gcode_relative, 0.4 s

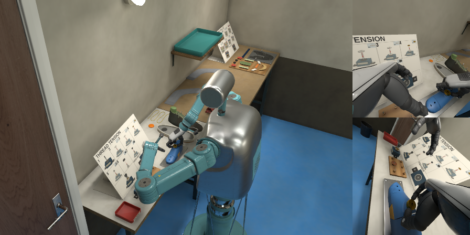R 361 -92 74, 0 -1 -100, 73 69 -1, 16, tips 17 25 107, 17 67 107, 7 45 63. L 403 80 188, -24 -67 -70, -97 18 16, 85, tips 15 3 125, 21 -96 125, 4 -96 126. Base. Camera -251 1302 1405, 32 -74 -59, -91 -41 2

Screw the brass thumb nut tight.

T1 G91 G1 X-0.4 Y0.7 Z1.1 A0.1 B0.2 C34.1 S16.2
T1 M100 (middle) -1.0 -0.6 9.3
T2 G91 G1 X0.0 Y0.0 Z0.0 A0.0 B0.0 C0.0 S85.1
